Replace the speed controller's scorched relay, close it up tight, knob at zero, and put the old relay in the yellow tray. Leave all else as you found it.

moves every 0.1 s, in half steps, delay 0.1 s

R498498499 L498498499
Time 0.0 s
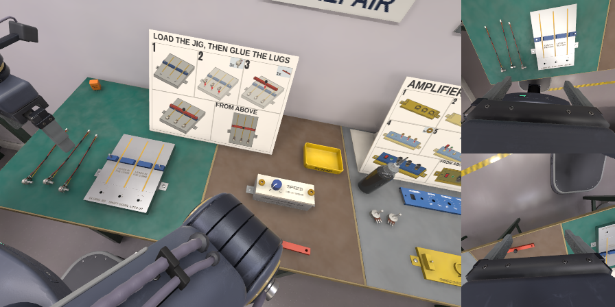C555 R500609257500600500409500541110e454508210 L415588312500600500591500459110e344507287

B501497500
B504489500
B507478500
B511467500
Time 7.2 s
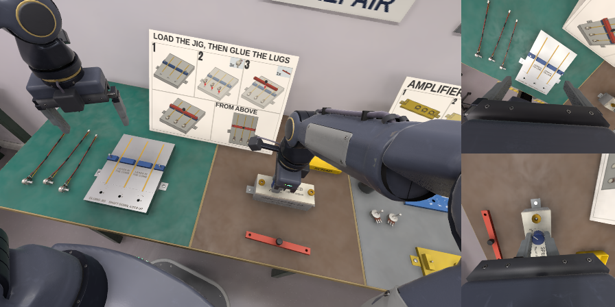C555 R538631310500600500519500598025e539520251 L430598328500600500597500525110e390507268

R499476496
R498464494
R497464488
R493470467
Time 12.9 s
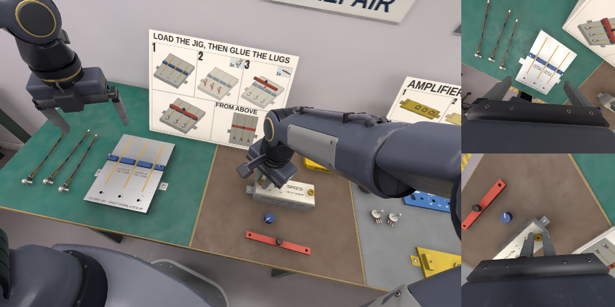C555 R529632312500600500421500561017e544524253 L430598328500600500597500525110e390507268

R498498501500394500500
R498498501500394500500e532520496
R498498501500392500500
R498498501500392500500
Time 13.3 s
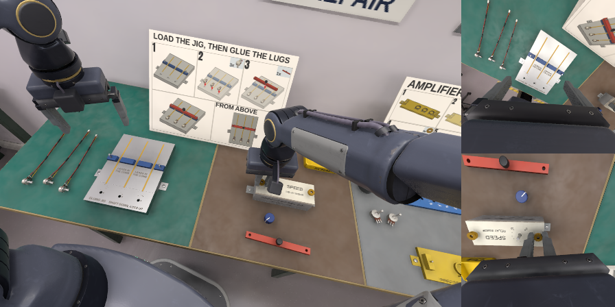C555 R529632312500600500401500488017e550528252 L430598328500600500597500525110e390507268

R498498501502394499500
R496498501502392499500
R496498501500394500500
R496498501500392500500e529524499
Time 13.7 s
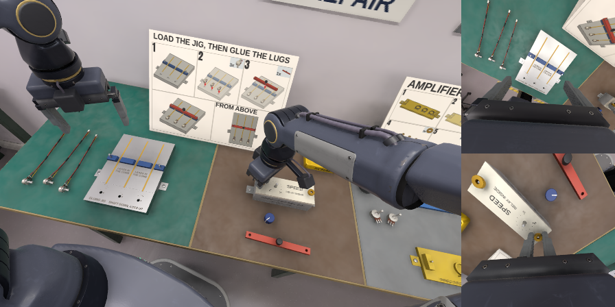C555 R529632312500600500439500421017e555531251 L430598328500600500597500525110e390507268

R496498499501392502500
R496498499501390502500
R496498499500394500500
R496498499500394500500
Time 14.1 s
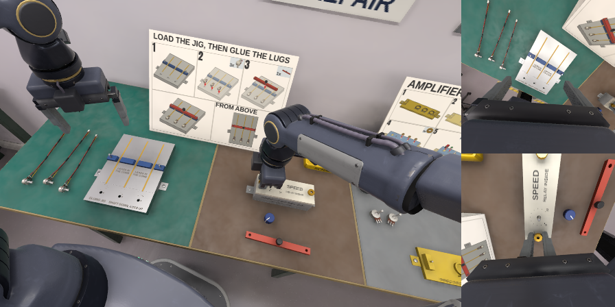C555 R529632312501600500513500401017e560536251 L430598328500600500597500525110e390507268

R496498499501394502500e524528498
R496498499501394502500
R495498497500392500500
R495498497500394500500
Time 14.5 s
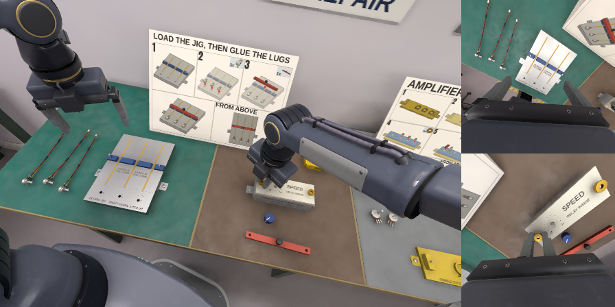C555 R529632312500600500579500439017e565541250 L430598328500600500597500525110e390507268

R497498497498400501510e521528501
R497498497498436501508
R497498497500474500500
hold
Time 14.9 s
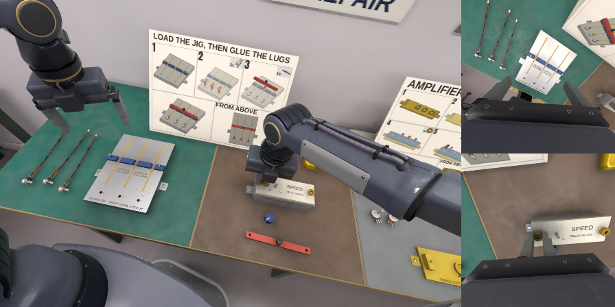C555 R529631312500600500599500483022e567545250 L430598328500600500597500525110e390507268

hold
hold
L499498498
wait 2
R499498498500544500500
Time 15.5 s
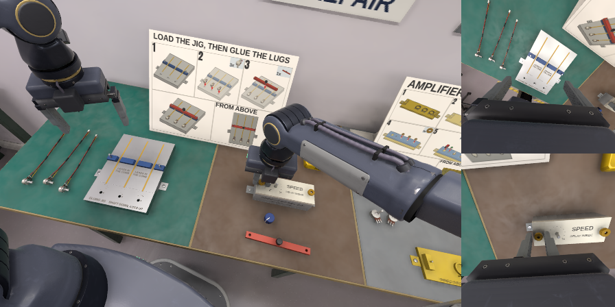C555 R529631312500600500598500483025e567545250 L430598328500600500597500525110e390507268

R499498498500590500500
R499498498500608500500
R499498498500608500500e484480502
R499498498500610500500
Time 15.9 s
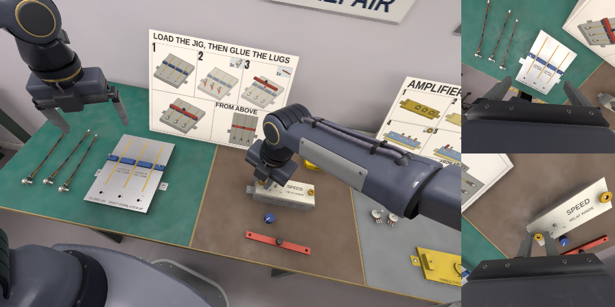C555 R529631312500600500563500422025e564540250 L430598328500600500597500525110e390507268

R499500498500608500500
R499498498500610500500
R498498499500608500500
R499498498500608500500e480482501
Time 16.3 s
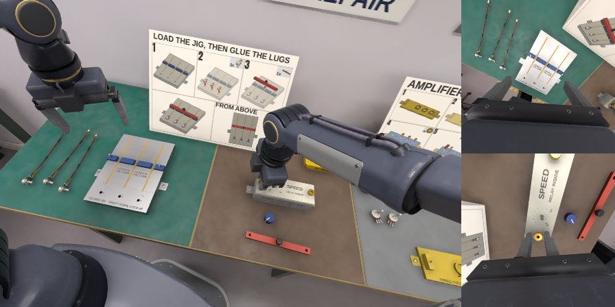C555 R529631312500600500488500401025e559534251 L430598328500600500597500525110e390507268

R499498498500608500500
R499498498502608499500
R499498498502608499500
R499500498500610500500
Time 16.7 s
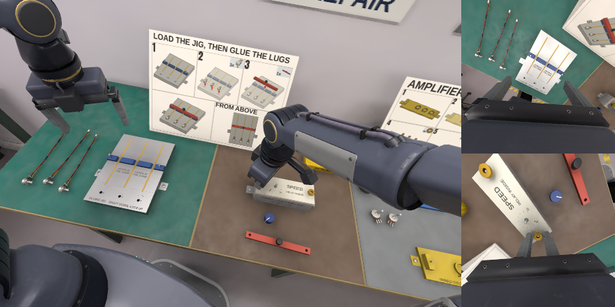C555 R528631312500600501420501440025e553530251 L430598328500600500597500525110e390507268

R499500498500608500500e481486505
R499498498500610500500
R499498498501608502500
R499498498501610502500
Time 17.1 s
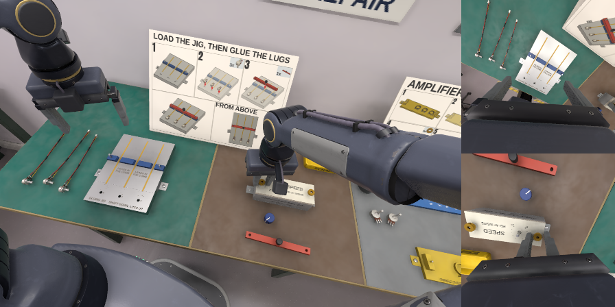C555 R529631312500600500401500515025e548526252 L430598328500600500597500525110e390507268

R499498498500608500500
R499498498500608500500
R499498498500610500500
R499500498500608500500
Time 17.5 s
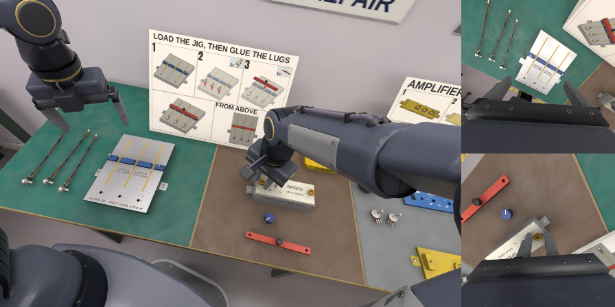C555 R529631312500600500443500582025e542523253 L430598328500600500597500525110e390507268

R499500498500608500500e477490506
R499498498500608500500
R499498498500608500500
R499498498500608500500
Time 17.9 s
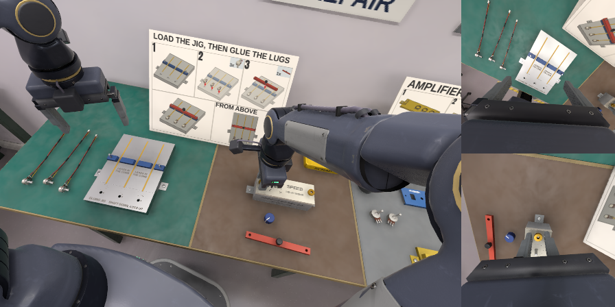C555 R529631312500600500518500598025e536520254 L430598328500600500597500525110e390507268

R499500498500602500500
R499500498502564499500
hold
R501498498500504500500
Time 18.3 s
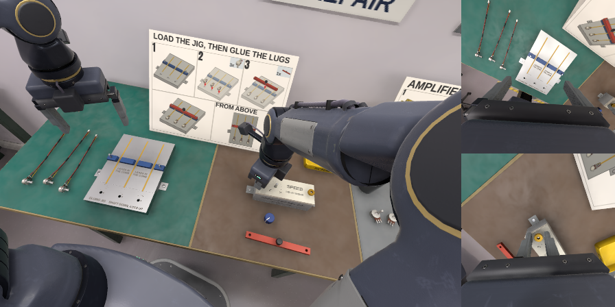C555 R528632312500600500562500578025e531519255 L430598328500600500597500525110e390507268

R499498498500500500475
hold
hold
hold
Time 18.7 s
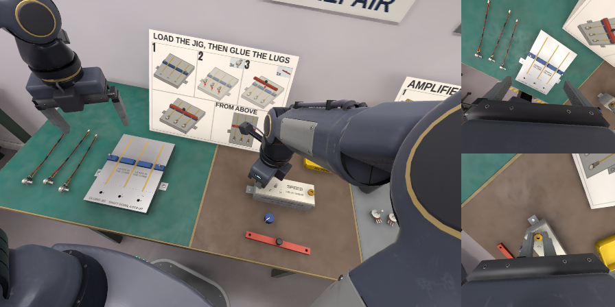C555 R529631312500600500563500578017e531519255 L430598328500600500597500525110e390507268

R499498498500492500500
R499498498500456500500
R499498498500416500500e532512496
R499498498500396500500
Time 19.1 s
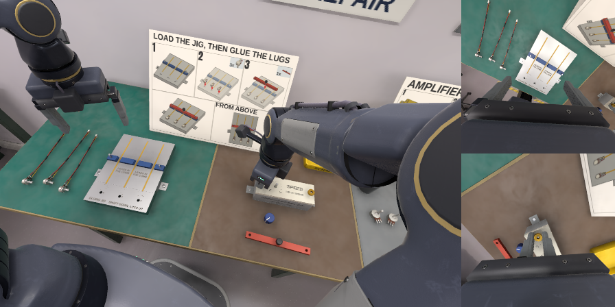C555 R529631312500600500536500593017e534520254 L430598328500600500597500525110e390507268

R499498498500390500500
R499498498500390500500
R499498498500392500500
R500498500500390500500
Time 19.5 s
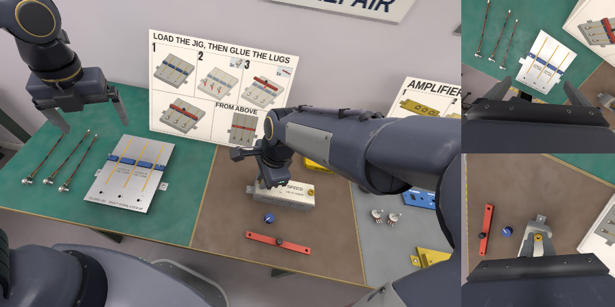C555 R529631312500600500457500590017e541522253 L430598328500600500597500525110e390507268

R500498500500392500500
R500498500500390500500e534520497
R500498500500392500500
R498498501502392499500
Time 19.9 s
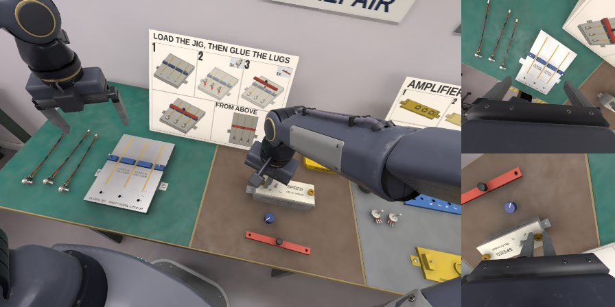C555 R529631312500600500405500532017e547526252 L430598328500600500597500525110e390507268

R498498501502392499500
R498498501502390499500
R498498501500390500500
R496498501500390500500e529524499
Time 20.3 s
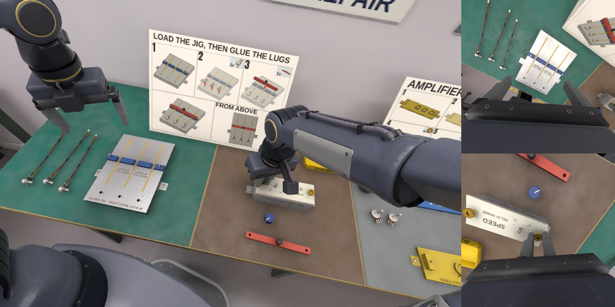C555 R529631312500600500411500455017e552529251 L430598328500600500597500525110e390507268

R496498501502390499500
R496498501502390499500
R496498501500392500500
R496498499500390500500e527526499
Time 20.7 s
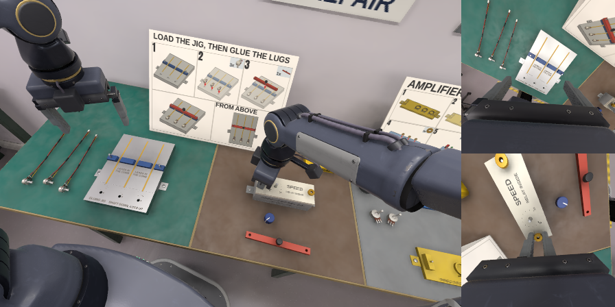C555 R529631312501600500471500404017e558534251 L430598328500600500597500525110e390507268

R496498499501392502500
R496498499501392502500
R496498499501392502500
R496498499500390500500
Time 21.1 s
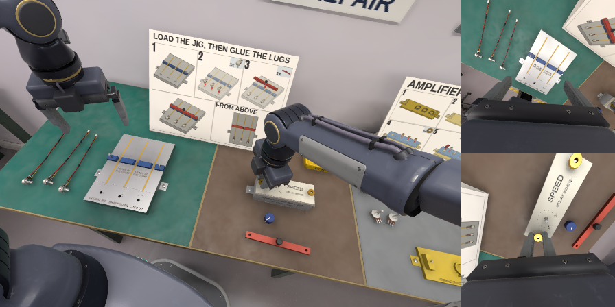C555 R529631312500600500548500412017e563539250 L430598328500600500597500525110e390507268

R495498497500390500500e523528500
R495498497500390500500
R495498497500398500510
R497498497498436501508
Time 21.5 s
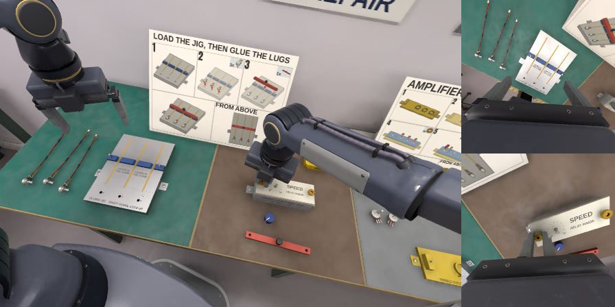C555 R529631313501600501596500472017e567544250 L430598328500600500597500525110e390507268

R497498497
hold
R497498497500500500500
hold
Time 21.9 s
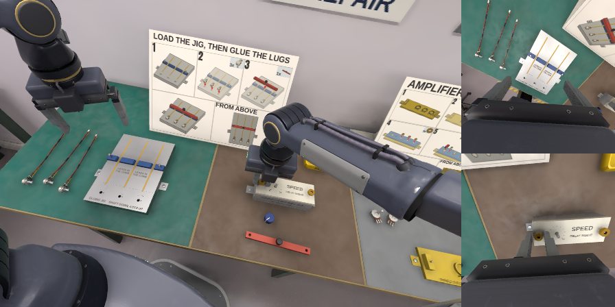C555 R528631312500600500599500483025e567544250 L430598328500600500597500525110e390507268

hold
hold
R499498498500546500500
R499498498500590500500e488484501
R499498498500608500500
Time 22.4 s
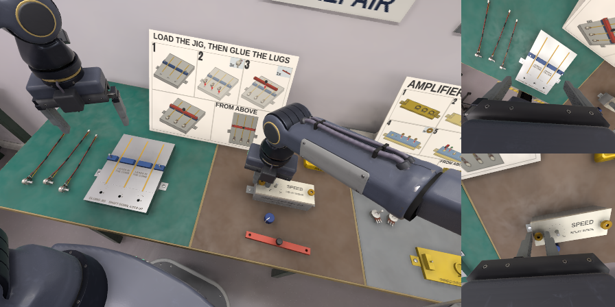C555 R529631312500600500588500453025e566542250 L430598328500600500597500525110e390507268

R499500498500608500500
R499498498502610499500
R499498498500608500500
R499498498500608500500e482482503
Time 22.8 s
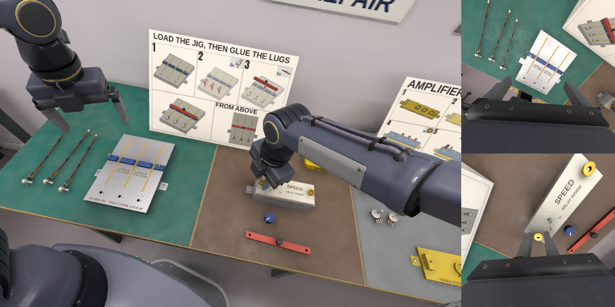C555 R529631312500600500529500404025e561537250 L430598328500600500597500525110e390507268

R499500498500612500500
R499500498500608500500
R498498499502608499500
R499498498500608500500
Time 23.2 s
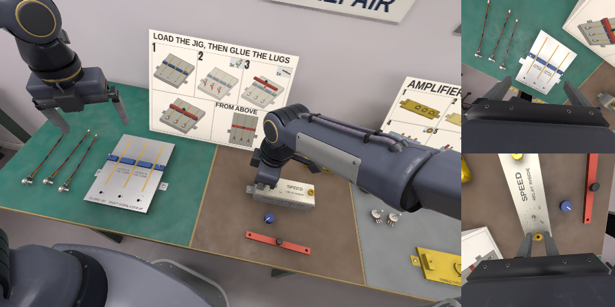C555 R529631312500600500459500409025e558534251 L430598328500600500597500525110e390507268

R499498498500608500500e480484503
R499498498500608500500
R499498498500610500500
R499498498500610500500
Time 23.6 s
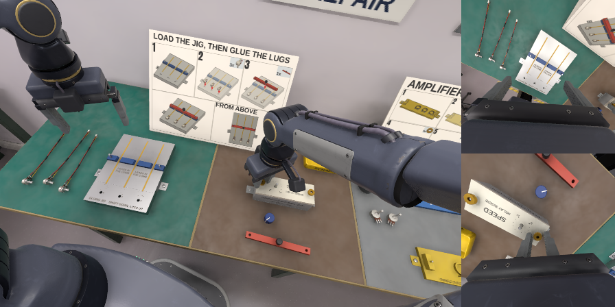C555 R529631312500600500403500475025e551528252 L430598328500600500597500525110e390507268

R499498498502610499500
R499500498502610499500
R499498498501610502500
R499498498501608502500e479490506
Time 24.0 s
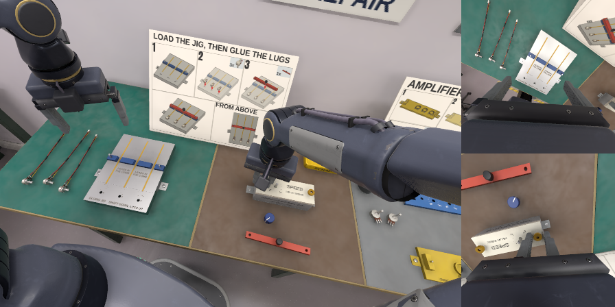C555 R529631312500600500415500553025e545524252 L430598328500600500597500525110e390507268

R499498498500608500500
R499500498500610500500
R499498498500608500500
R499498498500610500500
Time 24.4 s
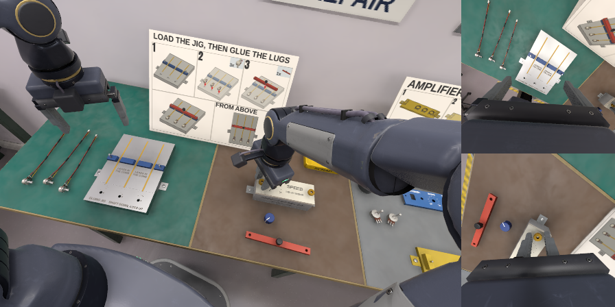C555 R529631312500600500479500598025e539522254 L430598328500600500597500525110e390507268

R499498498500608500500
R499500498500608500500e473492507
R499500498500600500500
R499498498502564499500
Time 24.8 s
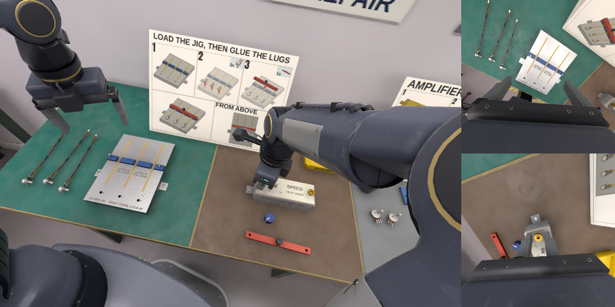C555 R529631312500600500546500589025e534520254 L430598328500600500597500525110e390507268

R499498498502524499500
hold
R499500498500500500475
hold
R499498498
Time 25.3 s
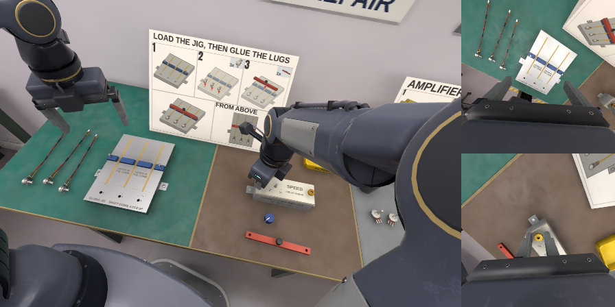C555 R528631312500600500563500578025e532519255 L430598328500600500597500525110e390507268

hold
hold
hold
R499498496500492500500
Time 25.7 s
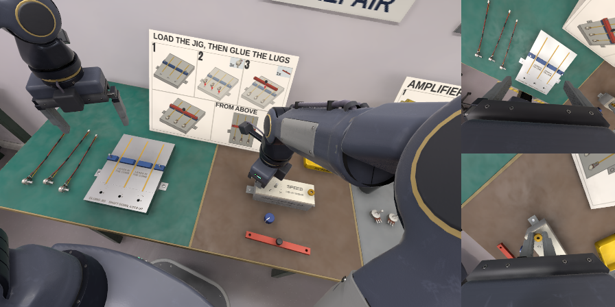C555 R529631312500600501563499578017e532519255 L430598328500600500597500525110e390507268

R499498496500454500500
R499498496498414501500
R499498498500396500500
R501498498500390500500e538514494
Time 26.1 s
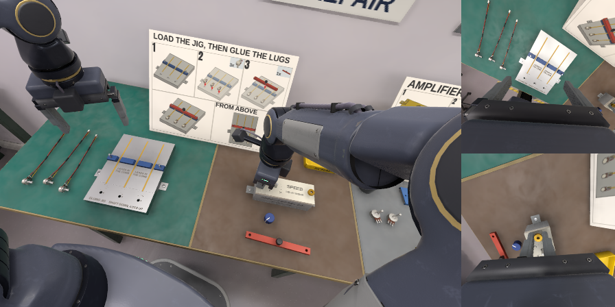C555 R528631312500600500516500599017e536520254 L430598328500600500597500525110e390507268

R501498498500392500500
R500498500500390500500
R500498500500390500500
R500498500500390500500
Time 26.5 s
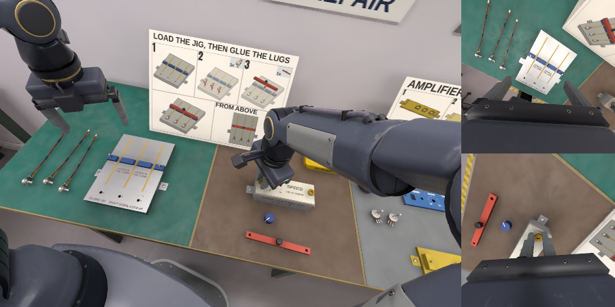C555 R528631312500600500440500580017e543523253 L430598328500600500597500525110e390507268

R500498500500392500500e532518496
R500498500502392499500
R499498502502392499500
R499498502500390500500
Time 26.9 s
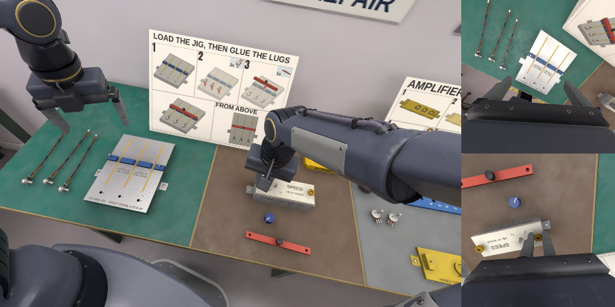C555 R529631312500600500401500513017e549527252 L430598328500600500597500525110e390507268

R499498502500392500500
R499498502502392499500e528522497
R496498501502390499500
R496498501502392501500
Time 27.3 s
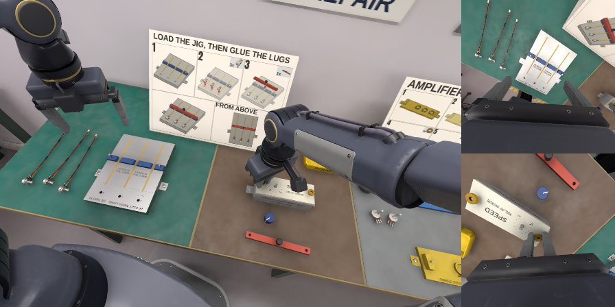C555 R529631312500600499422500437017e554531251 L430598328500600500597500525110e390507268

R496498501502392501500
R496498501500392500500
R494498500500392500500e527526501
R494498500501390502500
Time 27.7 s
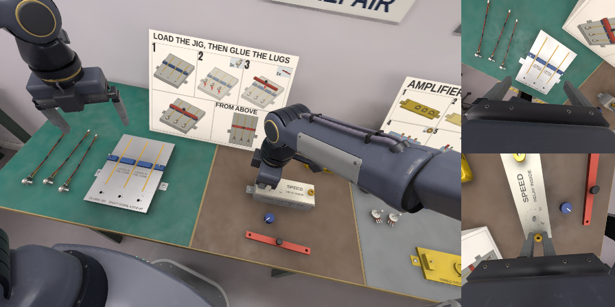C555 R529631312501600500490500400017e559535251 L430598328500600500597500525110e390507268

R494498500501390502500
R494498500501390502500
R495498497501392502500
R495498497501390502500e522530498
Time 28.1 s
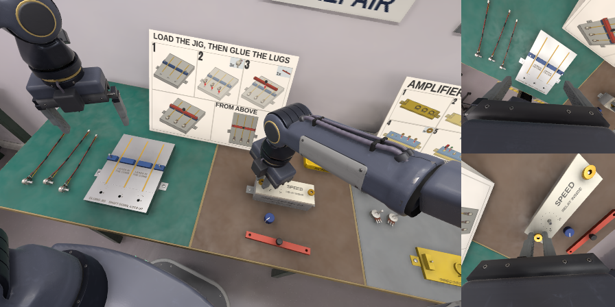C555 R529631312500600500564500423017e564540250 L430598328500600500597500525110e390507268

R495498497500390500500
R495498497500398500510
R497498497498434501508
hold
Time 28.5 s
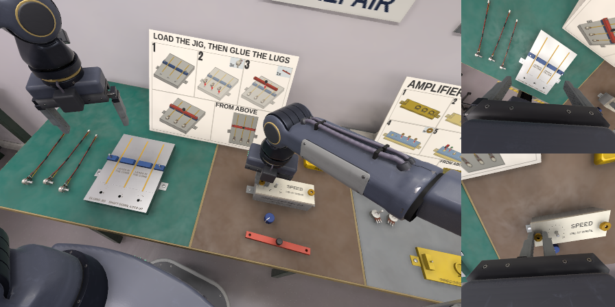C555 R529631313500600500598500481017e567545250 L430598328500600500597500525110e390507268

hold
hold
hold
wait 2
R498498499502544499500e498494499
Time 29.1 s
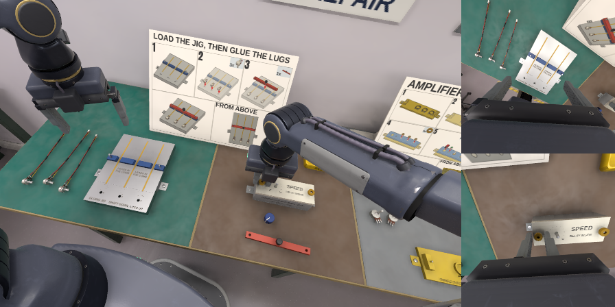C555 R529631312500600500598500482025e567545250 L430598328500600500597500525110e390507268

R498498499502588499500
R499498498500608500500
R499498498501608502500
R499498498501610502500
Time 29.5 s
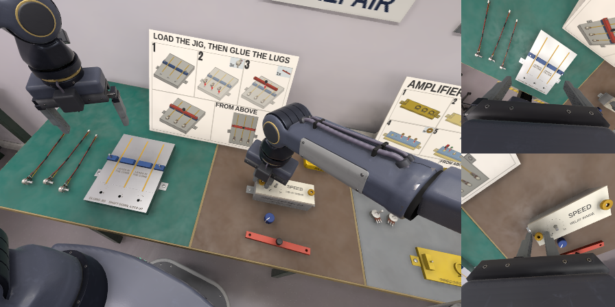C555 R529631312500600500570500429025e564540250 L430598328500600500597500525110e390507268

R499500496500608500500e482480503
R499498498500608500500
R499498498500610500500
R499498498500610500500
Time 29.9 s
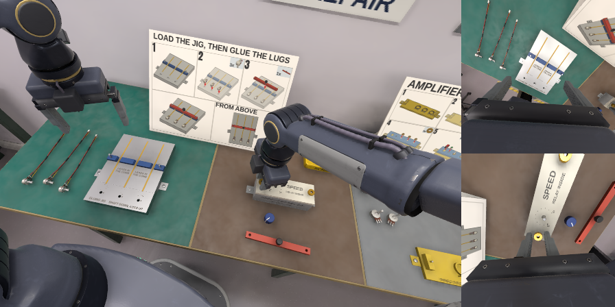C555 R529631312500600500498500400025e559535250 L430598328500600500597500525110e390507268

R498498499500610500500
R499500498500608500500e481484505
R499498498500606500500
R499500498500608500500
